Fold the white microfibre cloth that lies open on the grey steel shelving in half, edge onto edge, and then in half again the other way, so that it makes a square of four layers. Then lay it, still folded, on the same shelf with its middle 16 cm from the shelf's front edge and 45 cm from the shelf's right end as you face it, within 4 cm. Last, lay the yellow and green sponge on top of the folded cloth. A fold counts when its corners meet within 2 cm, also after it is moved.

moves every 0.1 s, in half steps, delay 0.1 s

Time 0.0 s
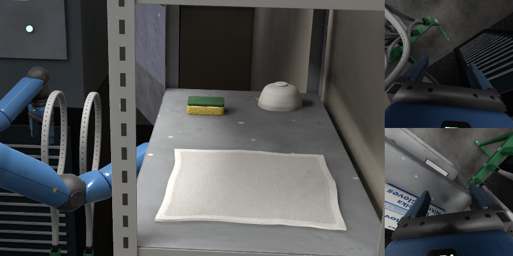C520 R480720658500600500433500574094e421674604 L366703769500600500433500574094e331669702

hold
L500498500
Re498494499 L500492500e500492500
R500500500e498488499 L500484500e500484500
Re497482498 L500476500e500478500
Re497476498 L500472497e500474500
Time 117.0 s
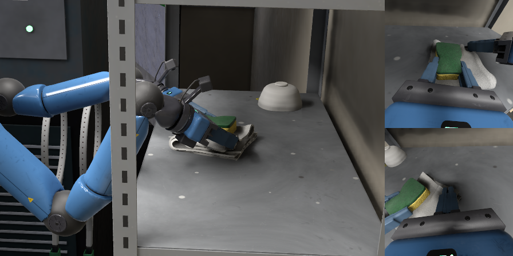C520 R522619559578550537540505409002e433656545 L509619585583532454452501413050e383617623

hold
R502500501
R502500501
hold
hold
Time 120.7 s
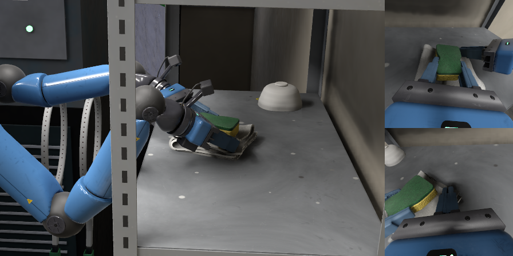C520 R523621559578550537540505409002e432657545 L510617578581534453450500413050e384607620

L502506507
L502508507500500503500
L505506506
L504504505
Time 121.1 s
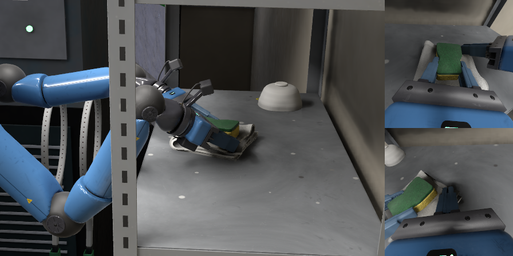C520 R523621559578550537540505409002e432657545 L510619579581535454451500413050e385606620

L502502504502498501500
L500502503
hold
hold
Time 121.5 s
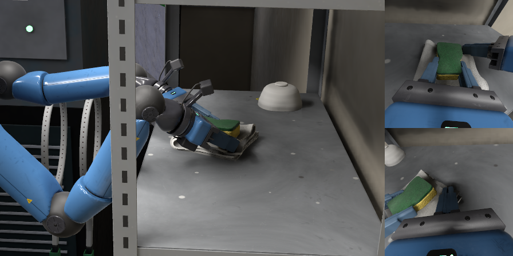C520 R523621559578550537540505409002e432657545 L511619579581536454451500413050e385605620

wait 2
R502500501500500500510
R502500501500500500520
R502500497
R505500494500500500528
R506500492
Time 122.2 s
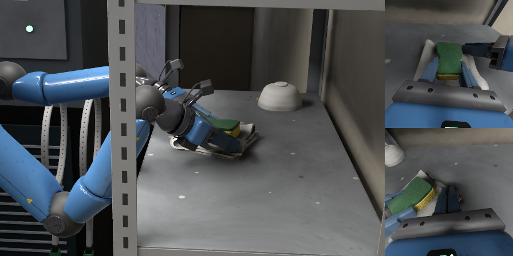C520 R523621558578550537540505409013e432657545 L511619579581536455451500413050e385605620

R504498491
R504498491
R504496491
R504488495
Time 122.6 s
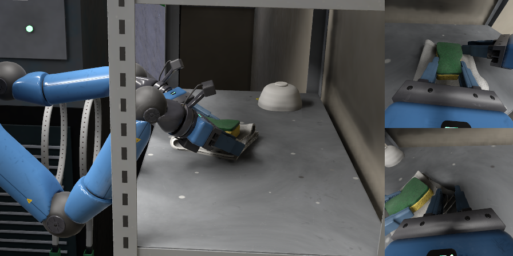C520 R524621556578550537540505409030e433657544 L511619579581536455451500413050e385605620

R501482498
R497474498
R494470498
R496478499
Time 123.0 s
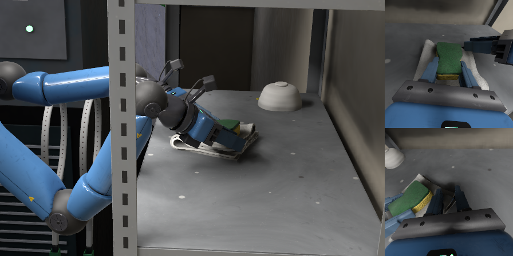C520 R524617555578550537540505409030e435654543 L511619579581536455451500413050e385605620

hold
R500500500
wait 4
R502500501
hold
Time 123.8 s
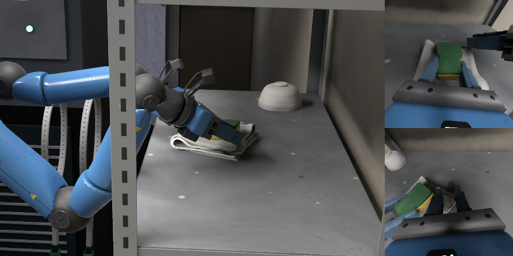C520 R523614555578550537540505409030e436653542 L511619579581536455451500413050e385605620

hold
hold
L500500500500500500509
L500498500500500500535
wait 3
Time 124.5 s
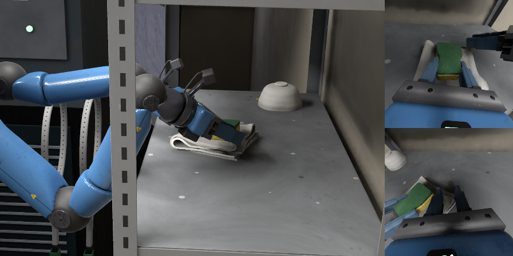C520 R524614555578550537540505409030e436653542 L511619579581536454451500413064e385605620

hold
R499498502 L500496500
hold
L496488502500502500500
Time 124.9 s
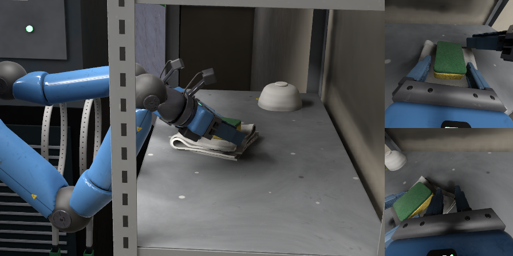C520 R524614556578550537540505409030e436653542 L511619579581536455451500413085e385605620

L489476504502504501500
L484462508
L482454511500504500503
L475454517
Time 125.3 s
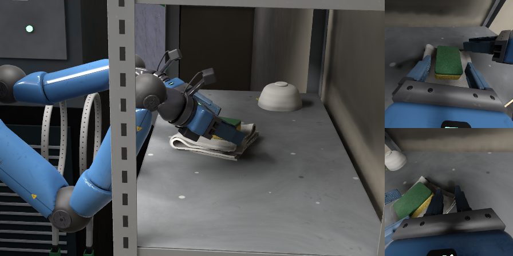C520 R524614556578550537540505409030e436653542 L509613581580537453450500414085e385607621

L469452525
L463454537
L458452546500500503500
L453454550
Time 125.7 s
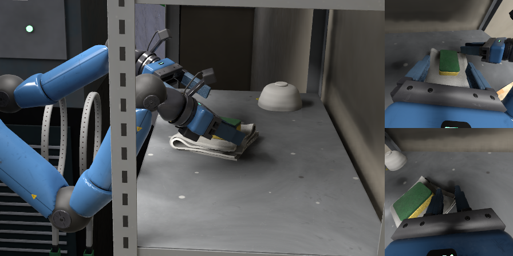C520 R524614555578550537540505409030e436653542 L502602588580537452449500414088e384615624

L453456550500500500500
L462464542501498498500
L474474528501498498500
L488486513
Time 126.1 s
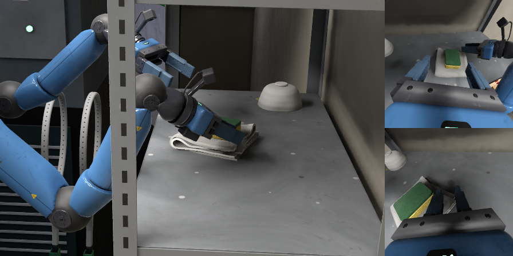C520 R524614556578550537540505409030e436653542 L493594598580537454450501414088e383620629

hold
hold
L500500500
R498498496500500500505
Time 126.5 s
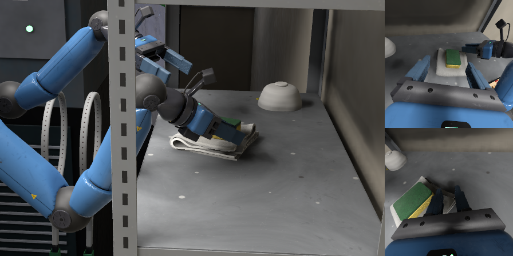C520 R524614555578550537540505409030e436653542 L492593598580537454450501414088e383621630

R489490484500496497500
R477478468501490496515
R465464447502484494500
R455456430502478491509
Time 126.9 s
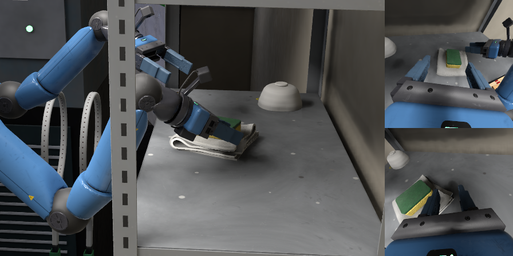C520 R519610549577547543547504412045e436651535 L492593599580537454450501414088e383621630

R453454423502476491500
R452456427502478491505
R461462442502482491500
R472472460500488493500
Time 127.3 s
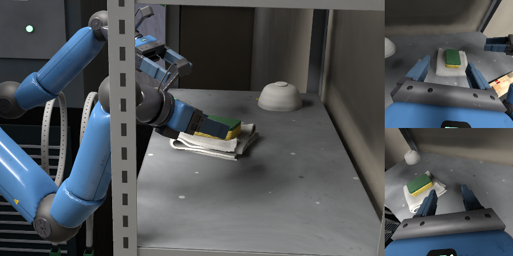C520 R509600533572542555561501420060e433646520 L492593598580537454450501414088e383621630

R486486482
R497496498500498500500
hold
hold
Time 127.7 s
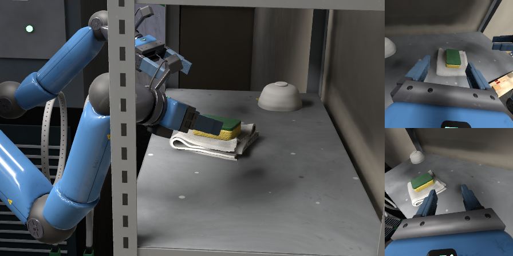C520 R507599531571541557563500422060e432645517 L492593599580537454450501414088e383621630

R500500500
hold
hold
R498498499
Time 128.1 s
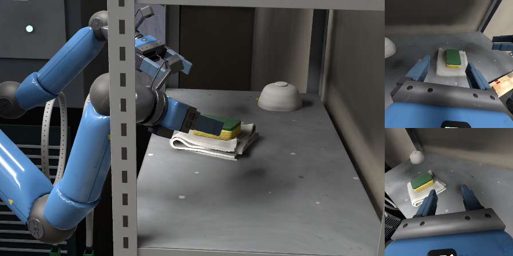C520 R507599531571541557563500422060e432645517 L492593599580537454450501414088e383621630

hold
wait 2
R498500499
R505506504500502500500
R518514513500508500500
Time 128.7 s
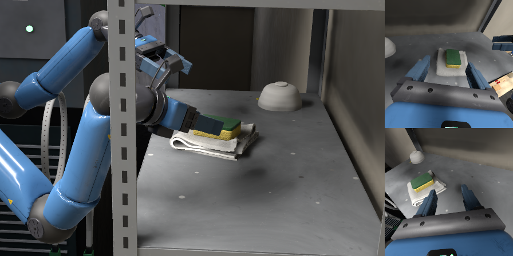C520 R507599531571541557562500422060e432645518 L492593599580537454450501414088e383621630

R534526528499516502500
R550538540498522503500
R558546545496526505500
R560546547496528505500
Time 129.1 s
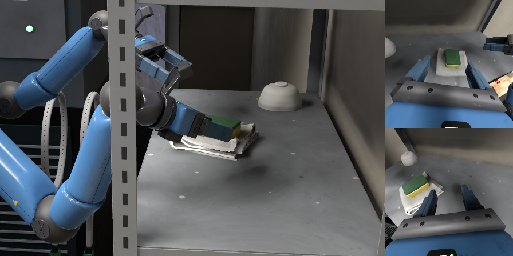C520 R516606537577543547552500414060e434650528 L492593598580537454450501414088e382621630

R552540541498524503500
R539532528499518502500
R521518515499512502500
R506506505500506500500
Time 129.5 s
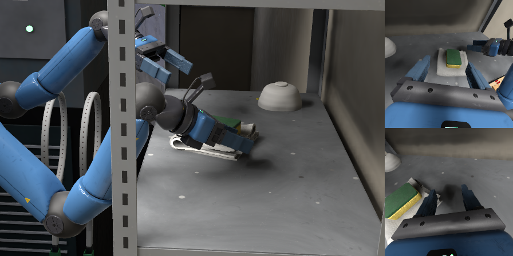C520 R526613545582545534539500408060e434653537 L492593599580537454450501414088e383621630

R500500500
hold
hold
hold
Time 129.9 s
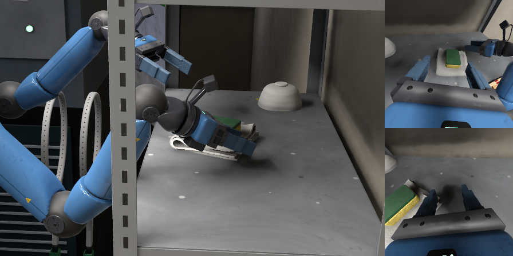C520 R527614545583545532536500407060e434653538 L492593598580537454450501414088e382621630

hold
R500498503
hold
hold
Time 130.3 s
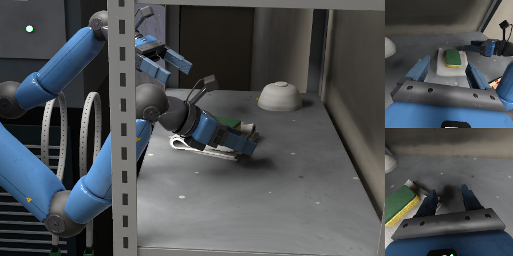C520 R528614546583545532536500407060e434653538 L492593599580537454450501414088e382621630

hold
R494504498500514497500
R491510498502526494500
R493516500504518495500
R497520500
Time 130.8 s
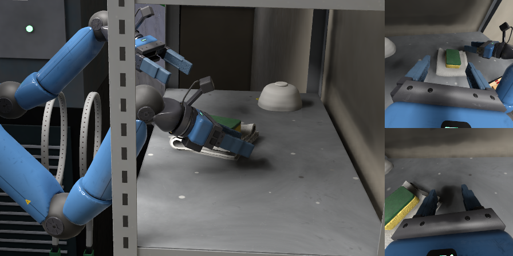C520 R526616545588543523525500403060e431658542 L492593598580537454450501414088e383621630

R498522499
R500520497
R500516497
R498512499
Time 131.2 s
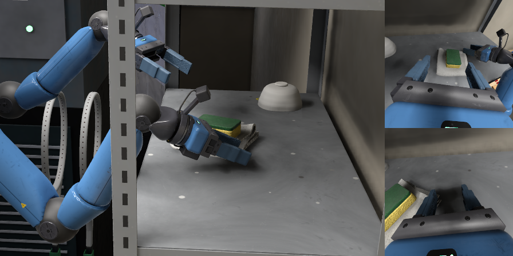C520 R526621545588542523525500403060e428660543 L492593599580537454450501414088e383621630

R499508502
hold
R500502500
hold
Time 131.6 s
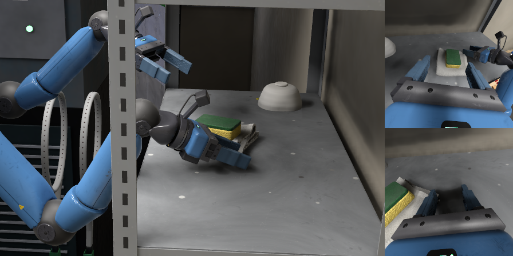C520 R526622545588542523525500403060e428661543 L492593599580537454450501414088e383621630

R500494500
R500484500
R500470500
R500460500
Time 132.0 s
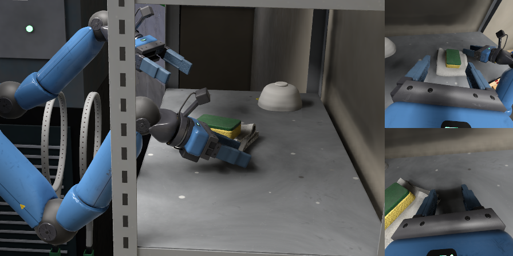C520 R526620545588542523525501403060e429660542 L492593599580537454450501414088e382621630

R497472500
hold
hold
R500500500
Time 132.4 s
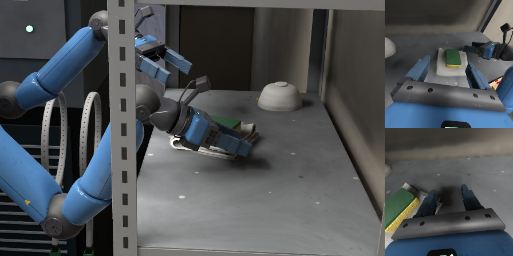C520 R526615545588542522525500403060e432657542 L492593599580537454450501414088e383621630

hold
hold
hold
R500500497
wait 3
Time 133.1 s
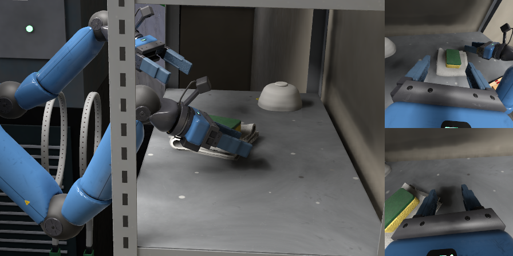C520 R526615545588542523525500403060e432657542 L492593599580537454450501414088e383621630

R496498512500496503488 L522522474498500499500
R493498522501492506476 L545544446497502498500
R494498525501492506500 L552554436498502496500
R495500524501492506470 L551552441496500495500
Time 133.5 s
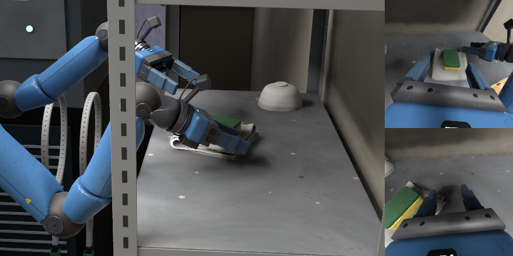C520 R525615548586544526528501404059e433656542 L498599591580536452449500414088e383619627

R496500519502492504500 L544548450496498495500
R494500515500494503488 L534544463
R494502511 L527540477500496497500
R494502508500498503497 L519538487500496497500
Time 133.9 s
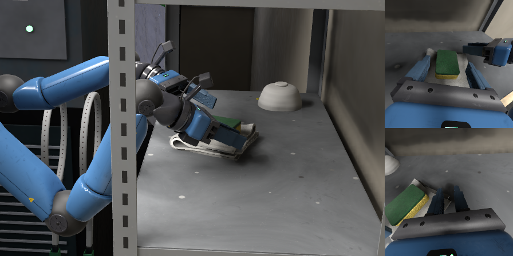C520 R525615552583547530533503406027e434655543 L507610581582533452450500414088e383614622

R495502506 L518538489501496496500
R496502502 L517538490501494496500
R497502500 L510524493
hold
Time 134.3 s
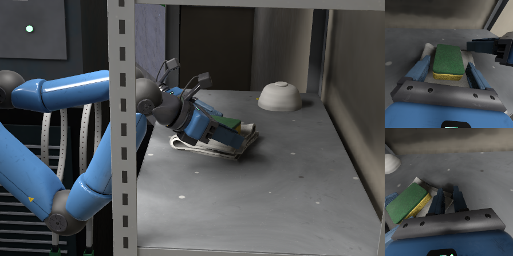C520 R524616553582547531533503406024e434655543 L511618579584531456453501412088e384611620

hold
hold
hold
hold
hold
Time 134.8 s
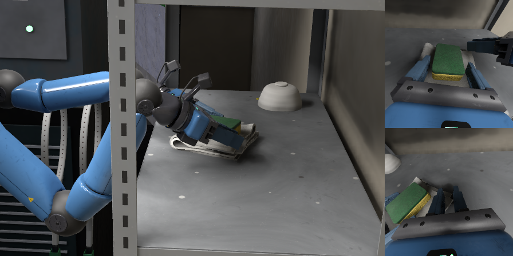C520 R524616553582547531533503406024e434655543 L511618579584531456453502412088e384610619

R500498500
hold
hold
hold
L499498502498500499490
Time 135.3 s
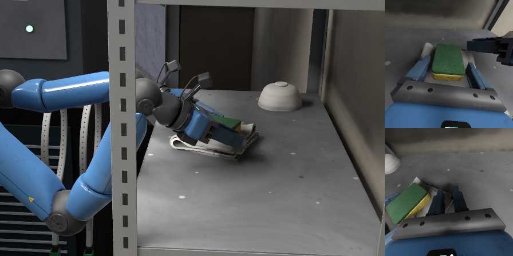C520 R524616553582547531533503406024e434655543 L511618579584531456453502412088e384610619

L499500502498500499490
L500500500500500500460
hold
hold
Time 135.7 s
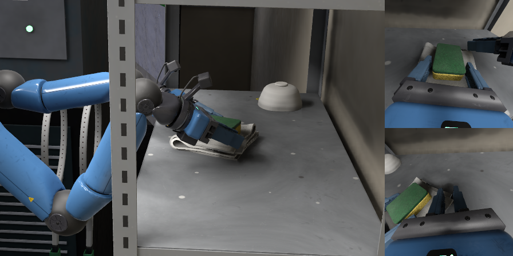C520 R524615553582547531533503406024e434655543 L511618579584530456453501412076e384610620

hold
hold
hold
L499492502
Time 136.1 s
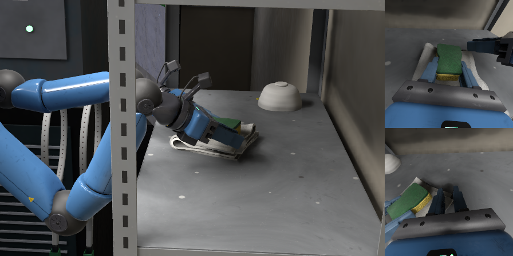C520 R524615553582547531533503406024e434655543 L511618579584530456453501412050e384610620

L499478502498502499500
L497472510
L495484524500502503500
L494502528501502506500
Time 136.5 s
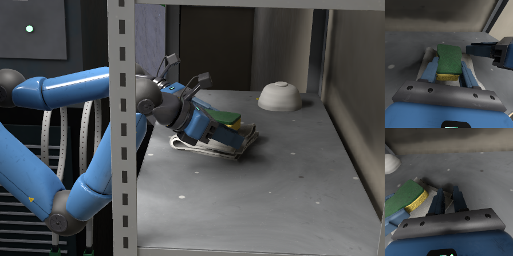C520 R524616553582547531533503406024e434655543 L511614580584530455452501412050e384610620

L496512519500502503500
L497522510
L499524504502500501500
L500518500
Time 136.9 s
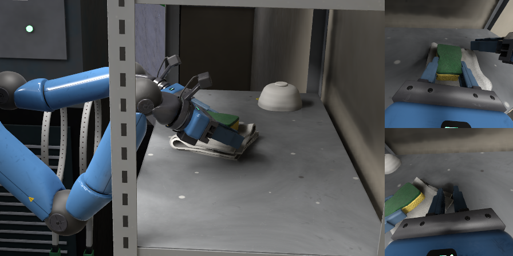C520 R524615553582547531533503406024e434655543 L510618584583532454451500413050e384612623

L500508497
hold
hold
hold
R501510498
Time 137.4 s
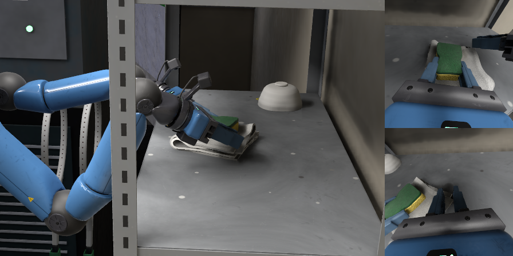C520 R524615553582547531533503406024e434655543 L510619584583532454451501413050e384613623

R504518495
R502520497
R501518498
R500514500
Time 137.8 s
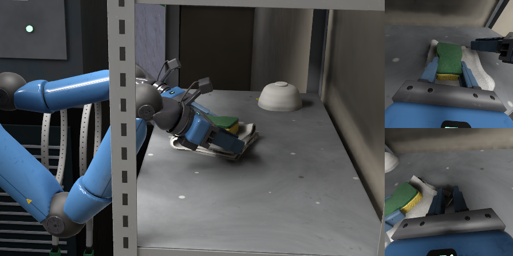C520 R524619553582547531533503406024e432657543 L510619584583532454451501413050e384613623

R500510500
hold
hold
hold
